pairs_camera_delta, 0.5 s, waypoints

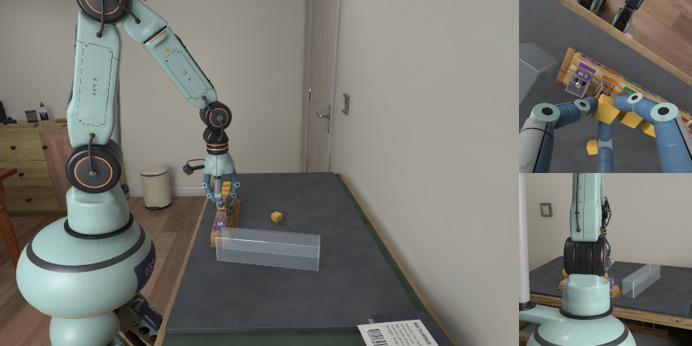R -112 80 950, 2 93 37, 1 -37 93, 24, tips 0 -18 145, 19 10 146, -18 10 146. Base. Camera 529, -2 -93 -36

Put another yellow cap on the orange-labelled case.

position x=+1 y=+11 z=+4 rotation rx=+1.0 ry=+0.4 rz=+0.2 grip=-14 thumb thumb_x=+0 thumb_y=+7 thumb_z=-3 index index_x=-13 index_y=-5 index_z=-6 middle middle_x=+13 middle_y=-6 middle_z=-6 | base forward=+0 left=+0 turn_left=+0.0
